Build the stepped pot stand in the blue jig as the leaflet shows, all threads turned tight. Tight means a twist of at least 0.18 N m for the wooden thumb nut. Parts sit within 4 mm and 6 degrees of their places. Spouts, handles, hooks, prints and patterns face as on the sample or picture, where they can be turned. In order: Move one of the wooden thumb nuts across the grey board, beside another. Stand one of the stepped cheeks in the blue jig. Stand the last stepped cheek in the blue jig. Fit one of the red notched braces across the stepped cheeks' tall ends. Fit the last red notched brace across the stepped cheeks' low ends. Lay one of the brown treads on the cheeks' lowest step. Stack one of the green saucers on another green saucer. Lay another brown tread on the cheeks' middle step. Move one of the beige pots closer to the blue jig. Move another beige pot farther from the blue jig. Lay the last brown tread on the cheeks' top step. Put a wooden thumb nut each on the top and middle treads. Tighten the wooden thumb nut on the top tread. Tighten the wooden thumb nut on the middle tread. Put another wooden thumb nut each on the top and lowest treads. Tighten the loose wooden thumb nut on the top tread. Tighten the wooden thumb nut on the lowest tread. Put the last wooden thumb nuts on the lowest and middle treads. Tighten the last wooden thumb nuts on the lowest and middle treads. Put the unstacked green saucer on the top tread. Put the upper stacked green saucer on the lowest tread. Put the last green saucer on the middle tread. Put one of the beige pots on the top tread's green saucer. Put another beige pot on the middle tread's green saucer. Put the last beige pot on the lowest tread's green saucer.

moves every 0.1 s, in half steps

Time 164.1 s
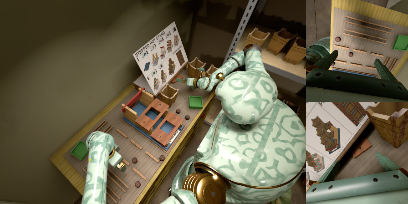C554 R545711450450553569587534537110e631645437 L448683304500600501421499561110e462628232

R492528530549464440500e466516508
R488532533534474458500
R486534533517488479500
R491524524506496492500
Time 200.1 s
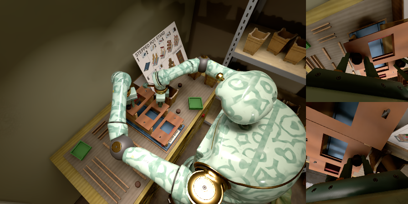C554 R503696389498600501515500599028e564655427 L458684377500600501590499543044e463647306

R502502500500618500500 L500498500500388500500
R502502500500616500500 L502498500500388500500
R502502498500616498500 L502498498500388502500
R502502498500616498500e496470500 L502498500500386502500
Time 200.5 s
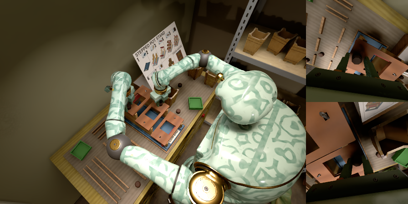C554 R503696389499600501584500554028e563646429 L458684377500600501530499595044e462640305

R502502498500616500500 L500498500500386500500
R502502498500616500500 L500498500500390500500
R502502498500616500500 L500500498500390500500
R502502498500616500500 L500498498500386500500
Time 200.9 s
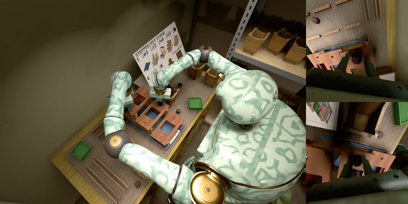C554 R503696389500600502598501482028e563639429 L458684377500600500460500592044e462634305

R502502498500616500500 L502498498502386500500
R502502498500616500500 L502498500500388500500
R500502498500616500500 L500498500500390500500
R500502498500616500500 L500498500500388500500
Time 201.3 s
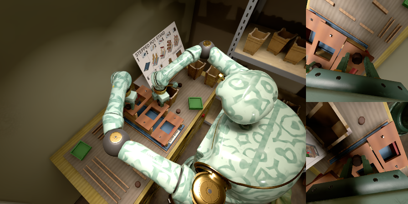C554 R503696389501600501542501409028e562631428 L458683377500600501402500522044e463628304

R502502498500614500500 L502500498500388500500
R500502498500616500500 L502500500500388500500
R500502498500616500500 L502498500500394500500
R502502500500616500500 L500498500500410500500
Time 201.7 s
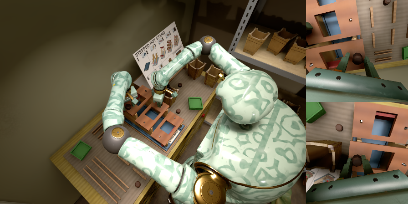C554 R503696389501600501470501405028e562623426 L459684377500600500412500453044e464622305

R502502500500616500500 L500500498500430500500
R500502498500616500500 L500500500500460500500
R500502498500616500500
R500502498500618500500
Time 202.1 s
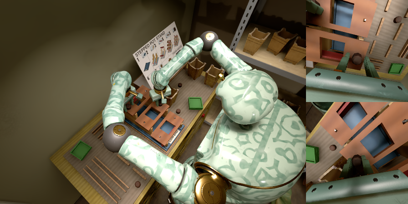C554 R503697389500600500408500460028e561615423 L458683377500600500439501421044e465620305

R500502500500612500500
R500502500500594500500
R500502500500572500515e497484490
R500502500500538500500
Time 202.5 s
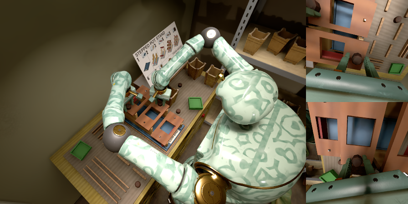C554 R503697389499600499407500538044e560609420 L458684377500600501439501421044e465620305

R500500500500514500500
hold
hold
hold
